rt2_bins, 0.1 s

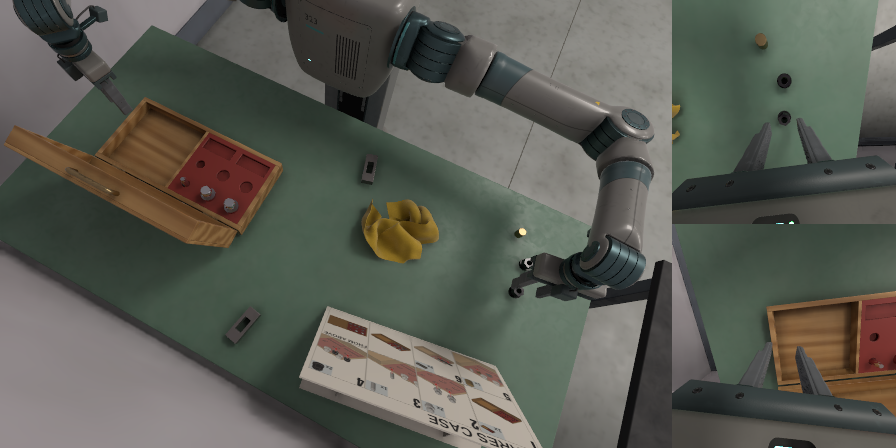R 482 -418 128, 0 0 -100, 26 97 0, 44. L 425 677 70, -1 0 -100, -11 99 1, 48. Base. Camera 773 308 900, -32 -12 -94, -46 89 4

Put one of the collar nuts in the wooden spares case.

0 128 128 128 128 128 128 167 128 128 120 128 128 128 160 128 128 128
